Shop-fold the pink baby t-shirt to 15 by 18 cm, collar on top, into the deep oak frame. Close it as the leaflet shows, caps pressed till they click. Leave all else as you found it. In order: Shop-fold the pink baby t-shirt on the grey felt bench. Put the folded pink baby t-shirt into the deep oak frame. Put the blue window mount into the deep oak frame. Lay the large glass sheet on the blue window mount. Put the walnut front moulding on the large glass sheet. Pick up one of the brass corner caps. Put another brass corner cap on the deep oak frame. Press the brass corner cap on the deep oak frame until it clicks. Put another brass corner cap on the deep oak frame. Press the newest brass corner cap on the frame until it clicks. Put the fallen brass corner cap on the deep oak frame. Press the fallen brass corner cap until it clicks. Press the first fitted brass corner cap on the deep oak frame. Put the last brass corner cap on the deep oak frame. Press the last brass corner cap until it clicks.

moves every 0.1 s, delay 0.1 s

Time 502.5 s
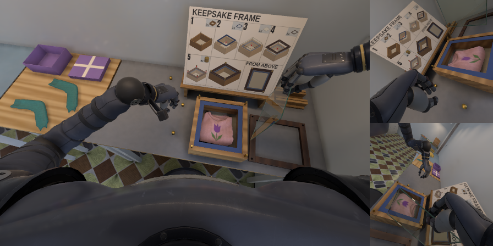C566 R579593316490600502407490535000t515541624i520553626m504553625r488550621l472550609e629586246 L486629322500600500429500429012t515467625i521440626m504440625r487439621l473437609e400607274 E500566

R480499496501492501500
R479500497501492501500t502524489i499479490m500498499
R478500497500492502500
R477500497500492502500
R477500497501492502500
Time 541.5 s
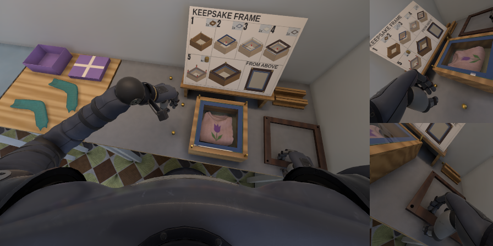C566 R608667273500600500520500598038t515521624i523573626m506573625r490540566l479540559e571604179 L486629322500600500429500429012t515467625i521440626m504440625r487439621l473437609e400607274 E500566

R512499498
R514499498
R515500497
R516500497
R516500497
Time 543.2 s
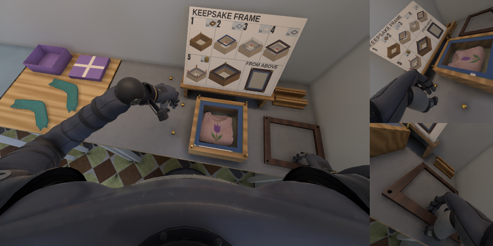C566 R625668270500600500520500598038t515521624i523573626m506573625r490540566l479540559e583601180 L486629322500600500429500429012t515467625i521440626m504440625r487439621l473437609e400608274 E500566

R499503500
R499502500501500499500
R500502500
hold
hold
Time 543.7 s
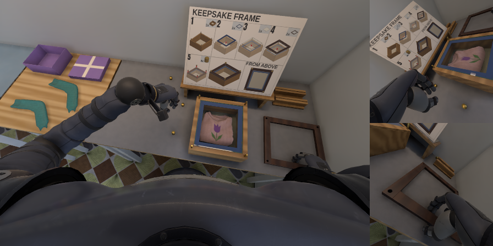C566 R625669270501600502521498598038t515520624i523573626m506573625r490540566l479540559e582601180 L486629322500600500429500429012t515467625i521440626m504440625r487439621l473437609e400608274 E500566

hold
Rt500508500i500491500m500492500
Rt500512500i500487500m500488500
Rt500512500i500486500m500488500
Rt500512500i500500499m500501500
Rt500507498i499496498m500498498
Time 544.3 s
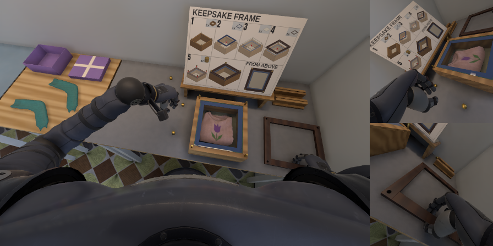C566 R625669270501600501521499598024t515525625i524564627m507565626r490540566l479540559e582601180 L486629322500600500429500429012t515467625i521440626m504440625r487439621l473437609e400608274 E500566

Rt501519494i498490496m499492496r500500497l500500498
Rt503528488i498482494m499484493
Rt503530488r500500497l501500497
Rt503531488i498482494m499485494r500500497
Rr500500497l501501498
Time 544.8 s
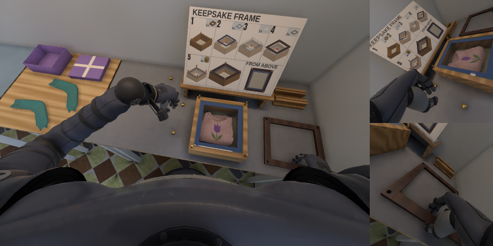C566 R625669270501600501521499598022t515527624i524563625m506564625r490540563l479540557e582601180 L486629322500600500429500429012t515467625i521440626m504440625r487439621l473437609e400608274 E500566

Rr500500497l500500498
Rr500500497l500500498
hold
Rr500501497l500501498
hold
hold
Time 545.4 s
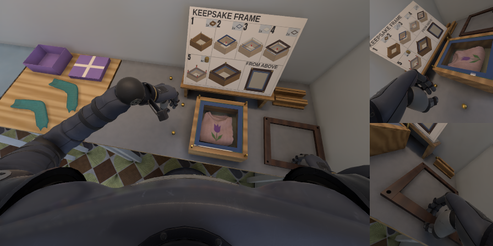C566 R625669270501600501521498598021t515527624i525563625m506563625r491541558l479540553e582601180 L486629322500600500429500429012t515467625i521440626m504440625r487439621l473437609e400608274 E500566

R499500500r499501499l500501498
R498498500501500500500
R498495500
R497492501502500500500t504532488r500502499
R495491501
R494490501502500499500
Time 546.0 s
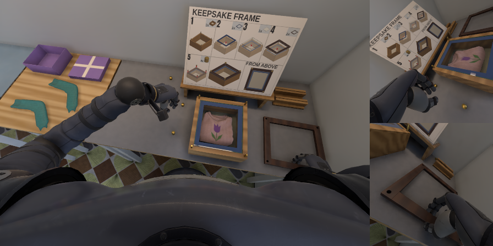C566 R623667270501600503521497598021t515527624i525563626m506564625r490542556l478542551e581600179 L486629322500600500429500429012t515467625i521440626m504440625r487439621l473437609e400608274 E500566

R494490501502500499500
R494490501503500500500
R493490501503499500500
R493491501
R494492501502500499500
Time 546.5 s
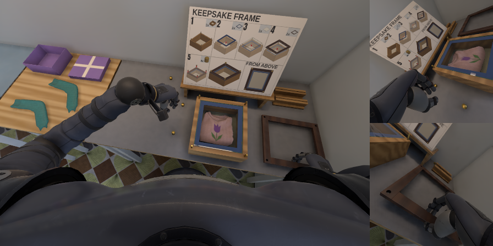C566 R620662271501600506520494598021t515527624i525564626m506564626r490543556l478542551e578599177 L486629322500600500429500429012t515467625i521440626m504440625r487439621l473437609e400608274 E500566

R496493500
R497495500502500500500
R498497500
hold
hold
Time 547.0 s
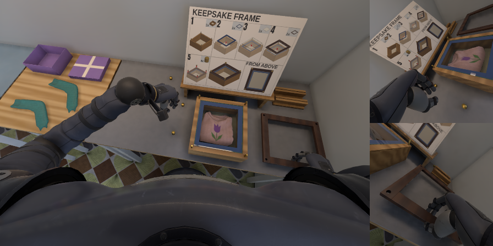C566 R618660271502600508520492598021t515527624i525564626m506564626r490543556l478542551e577598176 L486629322500600500429500429012t515467625i521440626m504440625r487439621l473437609e400608274 E500566

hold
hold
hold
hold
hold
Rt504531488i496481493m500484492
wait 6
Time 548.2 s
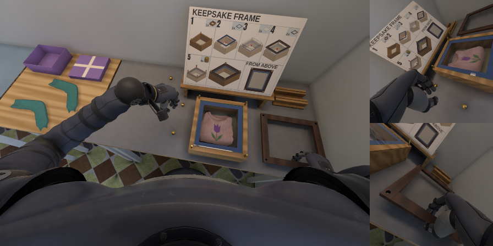C566 R618660271502600508520492598021t515527624i524564626m507564626r490543556l478542551e577598176 L486629322500600500429500429012t515467625i521440626m504440625r487439621l473437609e400608274 E500566

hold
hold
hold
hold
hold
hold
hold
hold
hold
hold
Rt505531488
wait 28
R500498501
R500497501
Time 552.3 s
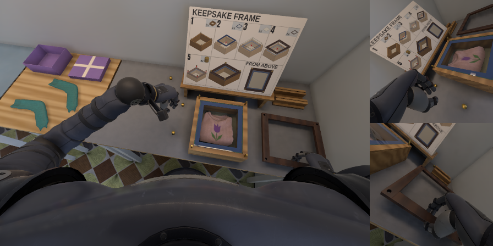C566 R618660271502600508520492598021t516527624i524564626m507564626r490543556l478542551e577598176 L486629322500600500429500429012t515467625i521440626m504440625r487439621l473437609e400608274 E500566

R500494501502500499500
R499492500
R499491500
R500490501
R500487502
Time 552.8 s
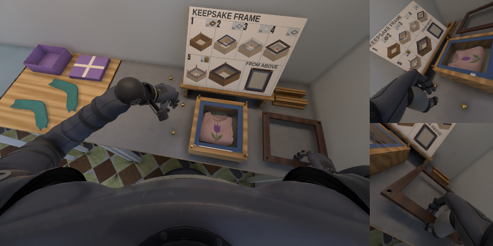C566 R618657272502600509520491597021t516528624i524564626m507564626r490543556l478542551e576597175 L486629322500600500429500429012t515467625i521440626m504440625r487439621l473437609e400608274 E500566

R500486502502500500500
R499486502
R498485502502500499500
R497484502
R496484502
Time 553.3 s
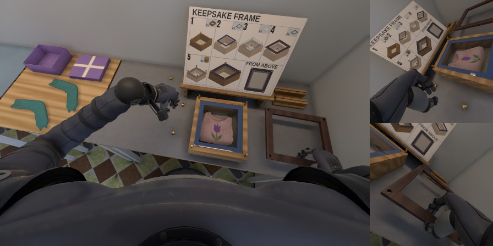C566 R618650273503599511520489597021t516528624i524564626m507564626r490543556l478542551e577596174 L486629322500600500429500429012t515467625i521440626m504440625r487439621l473437609e400608274 E500566

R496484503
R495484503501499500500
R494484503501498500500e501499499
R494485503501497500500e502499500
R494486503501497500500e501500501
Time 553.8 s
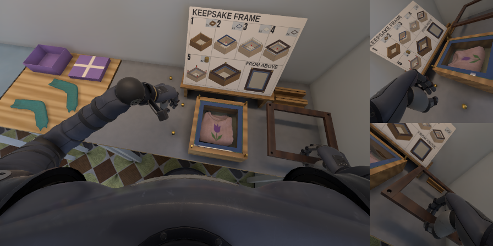C566 R615641274503599511519489598021t516528624i524564626m507564626r490543556l478542551e578594173 L486629322500600500429500429012t515467625i521440626m504440625r487439621l473437609e400607274 E500566

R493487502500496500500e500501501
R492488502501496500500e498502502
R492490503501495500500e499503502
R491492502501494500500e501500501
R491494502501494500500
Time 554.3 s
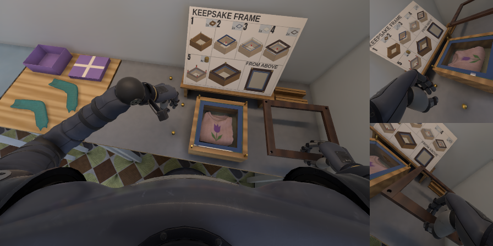C566 R611635275502599511512488599021t516528624i524564626m507564626r490543556l478542551e578595174 L486629322500600500429500429012t515467625i521440626m504440625r487439621l473437609e400607274 E500566

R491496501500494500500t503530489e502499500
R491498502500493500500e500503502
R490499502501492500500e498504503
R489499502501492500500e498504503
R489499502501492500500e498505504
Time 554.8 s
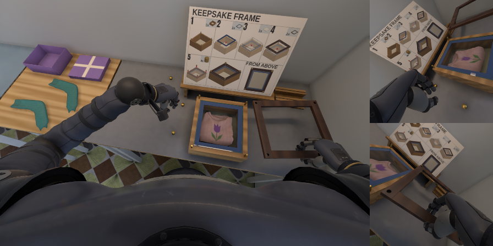C566 R607633276501599511499489599021t516527624i524564626m507564626r490543556l478542551e579596174 L486629322500600500429500429012t515467625i521440626m504440625r487439621l473437609e400608274 E500566

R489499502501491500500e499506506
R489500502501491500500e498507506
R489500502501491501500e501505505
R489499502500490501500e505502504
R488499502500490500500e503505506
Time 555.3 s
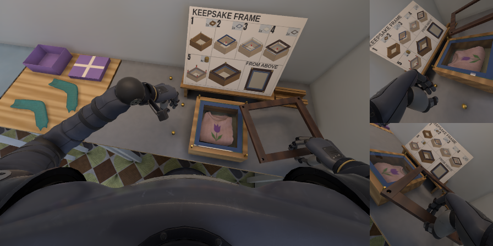C566 R601633278499599512483488598021t516527624i524564626m507564626r490543556l478542551e579599176 L486629322500600500429500429012t515467625i521440626m504440625r487439621l473437609e400607274 E500566

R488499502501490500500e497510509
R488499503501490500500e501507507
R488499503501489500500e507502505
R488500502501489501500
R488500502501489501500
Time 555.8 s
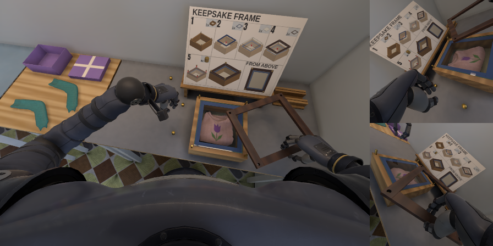C566 R594633279497599511464489593021t516528624i524564626m507564626r490543556l478542551e581601179 L486629322500600500429500429012t515467625i521440626m504440625r487439621l473437609e400607274 E500566

R488499502500489500500
R488499503500489500500
R488499505501489501500
R488499506501489501500
R489499506500489500500
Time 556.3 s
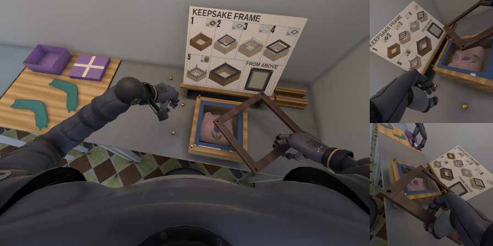C566 R588633281494599510446488583021t516527624i524564626m507564626r490543556l478542551e587601182 L486629322500600500429500429012t515467625i521440626m504440625r487439621l473437609e400607274 E500566

R489500507500489500500
R489499509501489501500
R489499510501489501500
R490499510501489501500
R491499510501489501500
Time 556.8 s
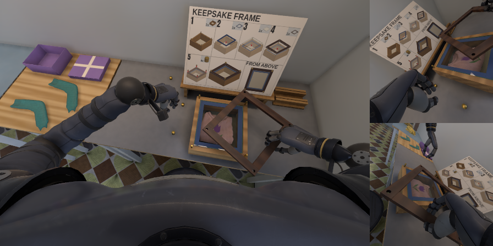C566 R582633285493599509429489570021t516527624i524564626m507564626r490543556l478542551e596602189 L486629322500600500429500429012t515467625i521440626m504440625r487439621l473437609e400607274 E500566

R491499510500489500500
R490499511500490500500
R491499512501490501500
R492499512501490501500
R492499512500490501500
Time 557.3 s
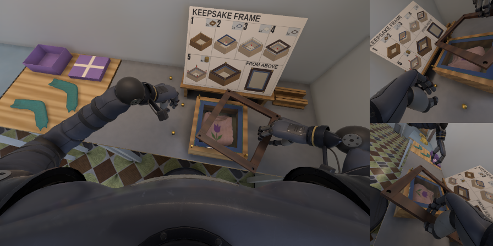C566 R577633291491599507417489555021t516527624i524564626m507564626r490543556l478542551e605603200 L486629322500600500429500429012t515467625i521440626m504440625r487439621l473437609e400607274 E500566

R492500512500491501500
R492499512501492501500
R492499512501492501500
R493499512501492500500
R494499511500492500500
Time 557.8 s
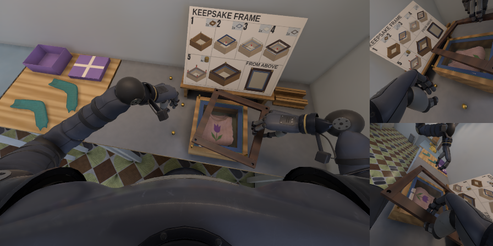C566 R572633297490599506409488540021t516527624i524564626m507564626r490543556l478542551e612604212 L486629322500600500429500429012t515467625i521440626m504440625r487439621l473437609e400607274 E500566

R495499511500493501500
R495500511500493501500
R495501510501494501500t505530489m498483491
R496502510501494500500
R496503509500495500500
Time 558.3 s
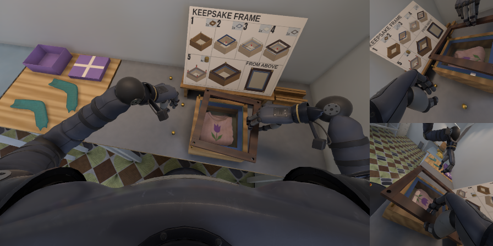C567 R569634303489599504404489527021t516527624i524564626m507564626r490543556l478542551e616604223 L486629322500600500429500429012t515467625i521440626m504440625r487439621l473437609e400607274 E500566

R496503508500496500500
R497504508500496501500
R498505507500497501500
R498505506500497500500
R499504505t502530489m499484492
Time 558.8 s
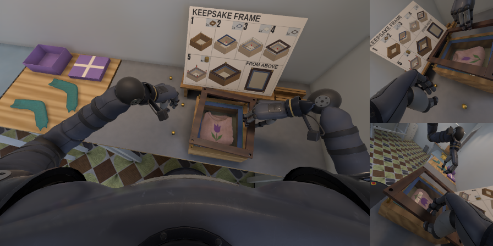C567 R568636307490599503402489519021t517527624i524564626m506563625r490543556l478542551e616605230 L486629322500600500429500429012t515467625i521440626m504440625r487439621l473437609e400607274 E500566

R499504504
R499504502
R500503501
R500502501
hold
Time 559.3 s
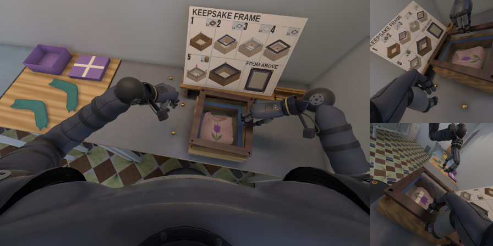C566 R567639309490599502402490518021t517527624i524564626m506563625r490543556l478542551e616605233 L486629322500600500429500429012t515467625i521440626m504440625r487439621l473437609e400607274 E500566

R500500500500499500500
hold
hold
Rt501530489
hold
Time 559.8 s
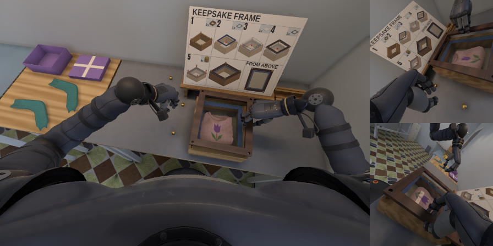C567 R568639309491600502402491517021t517527624i524564626m506563625r490543556l478542551e616605233 L486629322500600500429500429012t515467625i521440626m504440625r487439621l473437609e400607274 E500566

hold
hold
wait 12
R499500500
hold
R499500499
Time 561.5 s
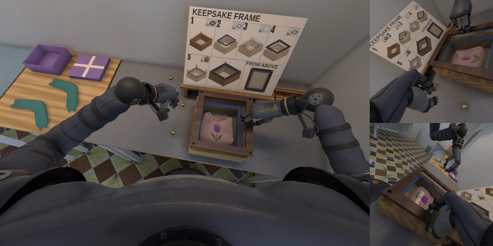C566 R567639309491600502402491517021t515527624i524564626m506564625r490543556l478542551e616605233 L486629322500600500429500429012t515467625i521440626m504440625r487439621l473437609e400607274 E500566

R499500499
R498500499500500501500
R498501499
R498501499
R498501499
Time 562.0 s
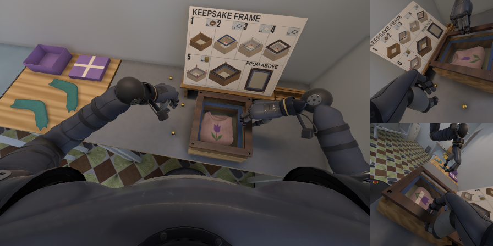C566 R567640309490600502402490517021t515527624i524564626m506564625r490543556l478542551e615606233 L486629322500600500429500429012t515467625i521440626m504440625r487439621l473437609e400607274 E500566

hold
R499500500
R499500500
R499500500499500501500
hold
